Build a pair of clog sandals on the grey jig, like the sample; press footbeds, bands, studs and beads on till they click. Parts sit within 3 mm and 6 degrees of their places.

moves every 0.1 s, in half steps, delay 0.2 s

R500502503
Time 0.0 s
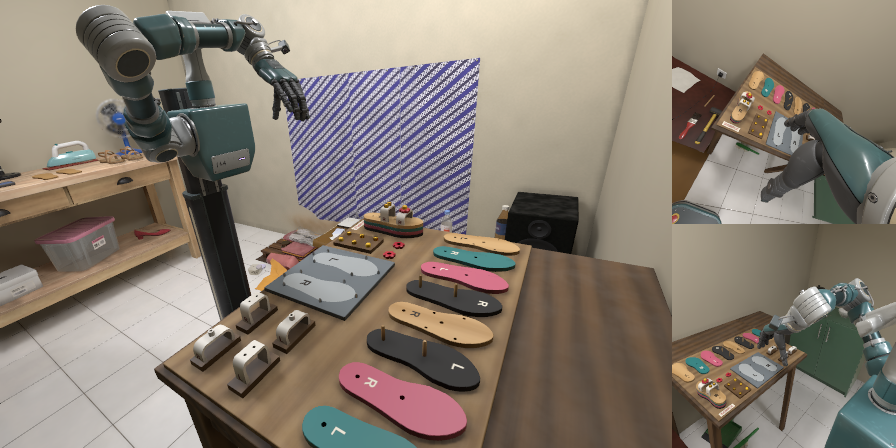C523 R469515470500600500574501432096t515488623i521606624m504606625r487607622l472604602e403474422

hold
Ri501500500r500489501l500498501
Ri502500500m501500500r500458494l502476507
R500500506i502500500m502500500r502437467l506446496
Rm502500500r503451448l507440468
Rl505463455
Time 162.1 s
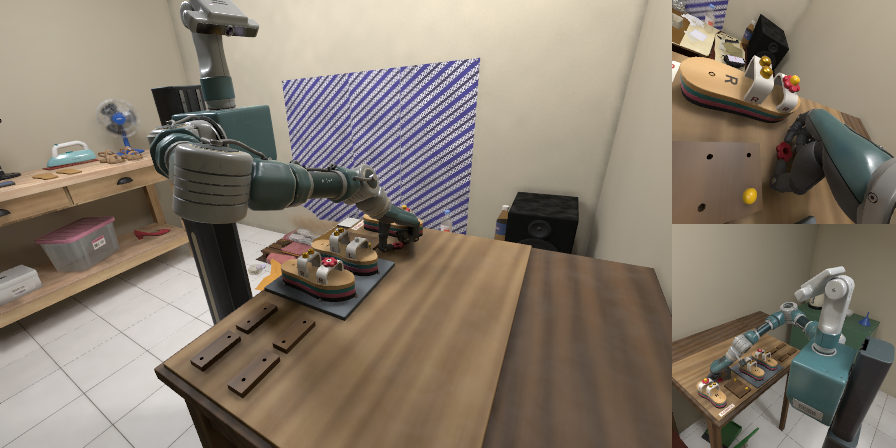C523 R531596429504600501590496544016t517523606i518565608m506543574r490540566l478539560e457526356

Rt500502500i500497499m500500499r500501498l501500498
Ri500497498m500500497r500500497
Rt500503500i500496499r500500497l501500497
R500502503i501496499m500500497r500500497
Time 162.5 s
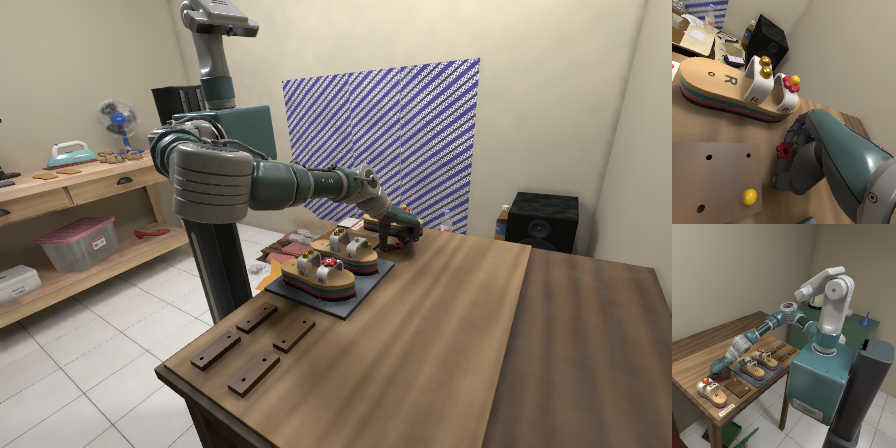C523 R531596429504600501590496544015t517524606i518564608m506543573r490540565l479539559e457526356

R500498503m500500497r500500497l500500498
R500492503m500500497l500500498
R499484501
R497474500500500500500t500500499m500501498r500501499l500501498
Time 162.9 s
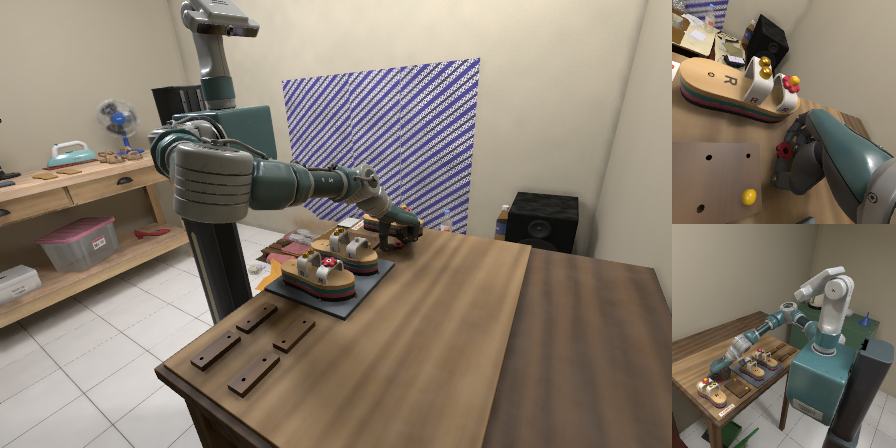C523 R531596429504600501590496544014t517525607i518565608m506543569r490540561l479540556e457526356

R493466499500496500500l500501499
R483452489500482500500i500496499m500501500
R471442478499468501500t500501499i500497498m500500501l500500501
R460440466499456501500
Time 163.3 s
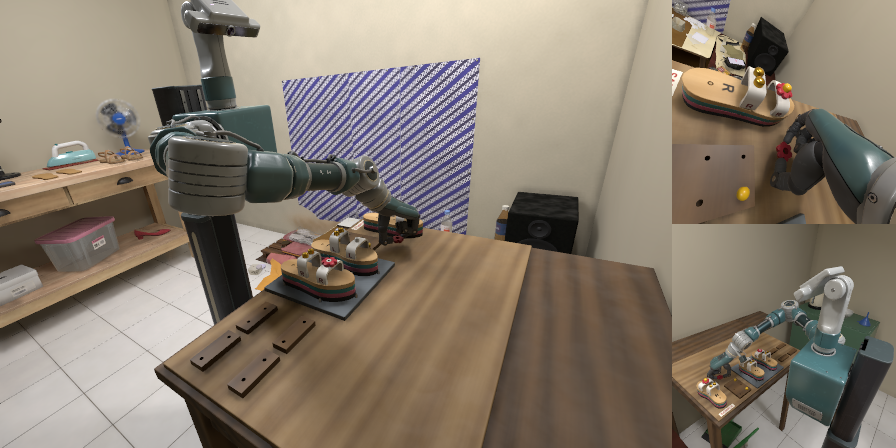C523 R530589428503600502588496548015t517524607i518564608m506544567r490541560l479541554e454521355

R452446461499448501500
R447454454500442500500
R443462450500436500500
R440470450500434503500t500502499
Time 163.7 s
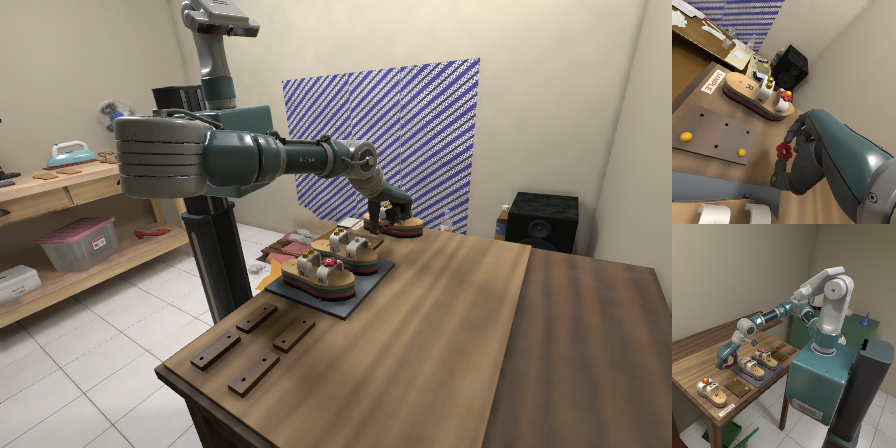C523 R522579421503600502570497571015t517524606i518564608m506544568r490541560l478540555e445515351

R442476451500434503500i501496499
R447486457500440503500m500500499r499501499l500500499e473512491
R453496462499448501500
R465508473499462501500
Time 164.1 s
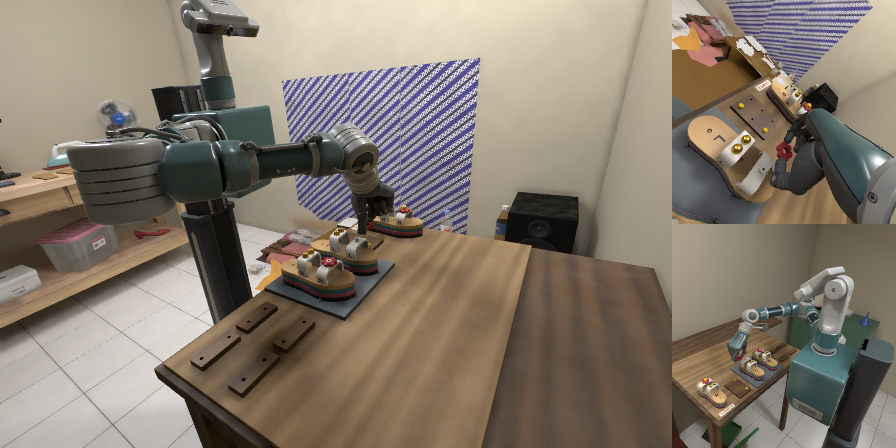C523 R509573409502600504527496596015t517525606i518565608m506544568r490541560l478540555e433520346

R475516483499474501500
R487514491i500496499m500500499
R494506497499496501500i500497499m500499500l501500500
Rm500500501r500500501
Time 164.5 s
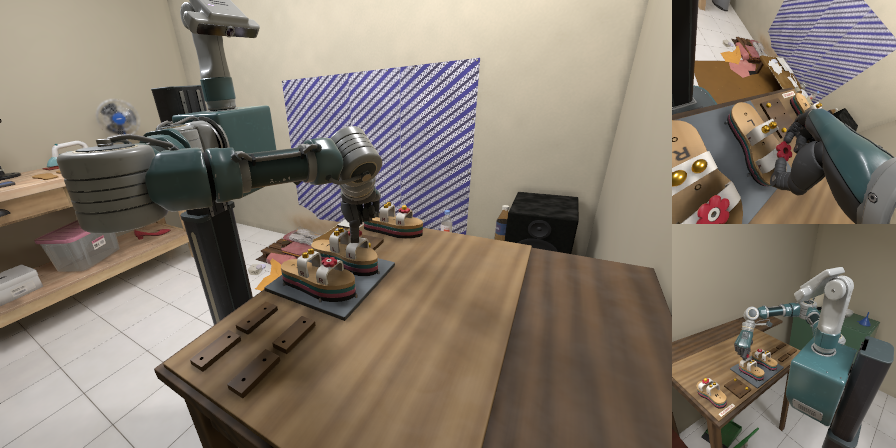C523 R504574405501600504507496600015t517525606i518564608m506544567r490542559l478541554e432522346

Rm500500501
R500500503
R502500504500496500500
R505500507500492500500
R505502507
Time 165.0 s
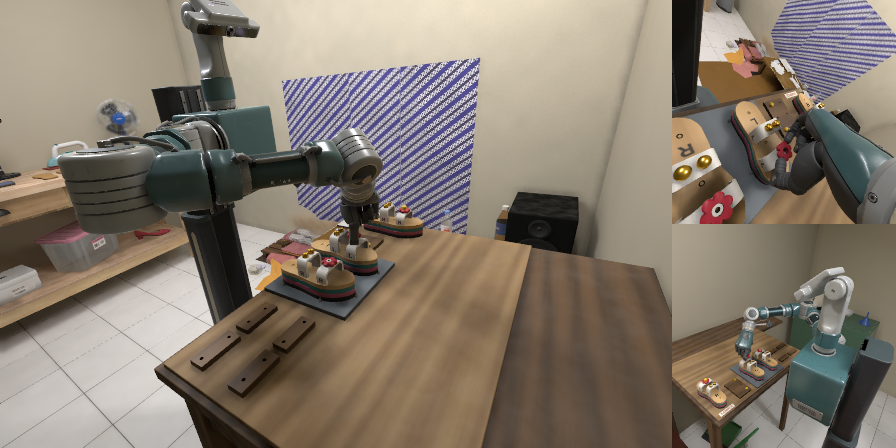C523 R504575404500600503507497600014t517525606i517565608m506544567r490541560l479541554e432522346

R503502506
R502504504
R502504504
R502504504
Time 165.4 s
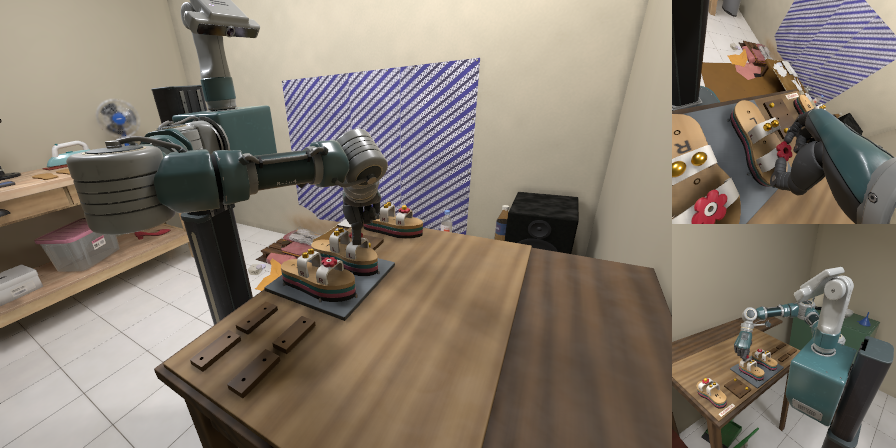C523 R505575405500600503503497600014t517525606i517565608m506544567r490541560l479541554e434523346

R502502504
R502504504
R500506503
hold
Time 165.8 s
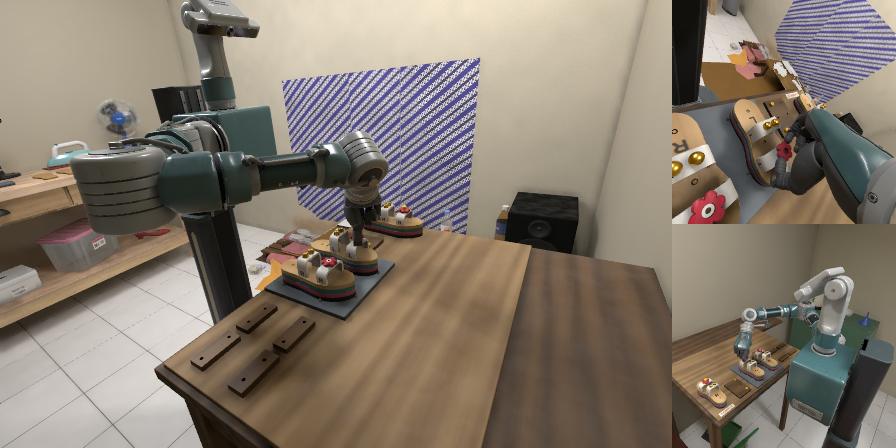C523 R505576405500600503503497600014t517525606i517565608m506544567r490541560l479541554e434523346

hold
hold
R497502503t499502499i501495498m500500501l500500501
hold
R500504503t500501500i500498500m500499500l501500500
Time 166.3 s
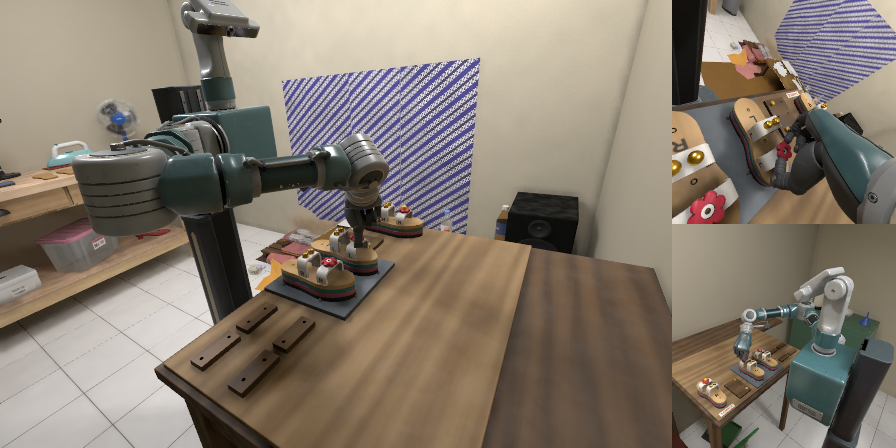C523 R505577405500600503504497600014t517525606i517565608m506544568r490541560l479541554e434523346

R500504503t501499500i500501500m500500499l500500499
Rt500498500i500502500
R499498504t500497500
R499484504t499497500i499502500
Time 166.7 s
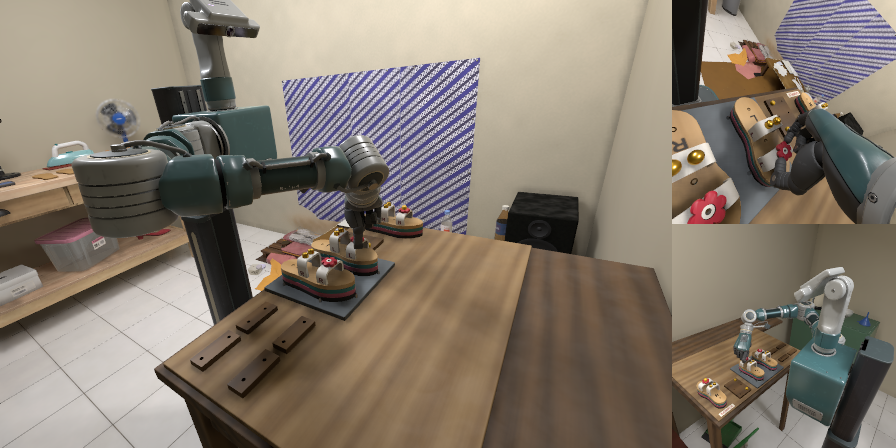C523 R505578405500600503504497600015t517525607i517565609m507544568r490542560l479541554e434524346

R500470508500498500500t499495500i499506500m500500501r500500501l501500501
R510466534500490500500t499498499i499506499m500500504r500499503
R521476560501482501500t500504500i500497499m500500507r500499506l501499505e560488520
R530506585501476501500i501494499e579496530
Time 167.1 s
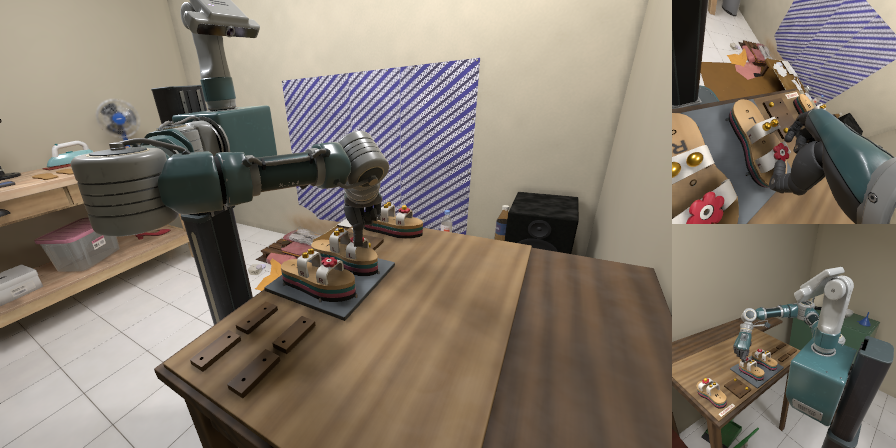C523 R505575406500600504503496600021t517521607i517569609m506544567r490541560l478540554e435523346

R533536591503474500500
R524560574501478499500t501504500
R516564548501486499500
R505558524
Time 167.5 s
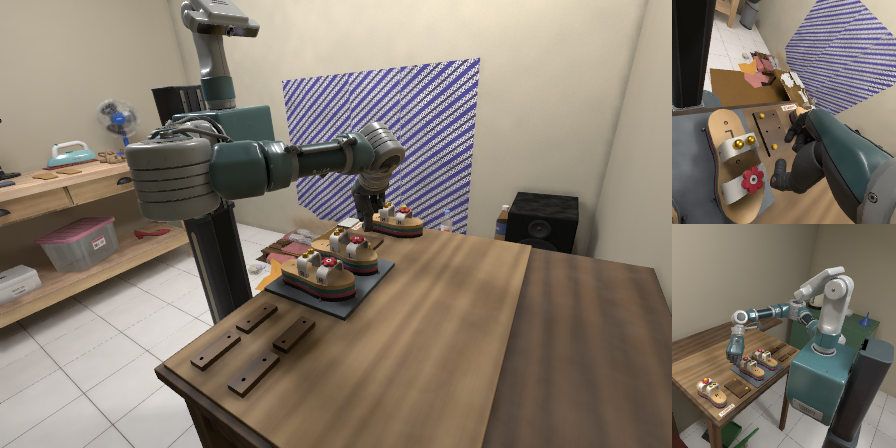C523 R512577423499600505485495599016t517524607i517566608m507544574r490541566l479539559e453525354

R502542510t500499499i500498499
R499522504t500506497i501492497m500500498r500500498l500500499
Rt500501500i500500501m500499500r500499500l500500501
Rt501506499i501496499m500500499r500500498l500500499
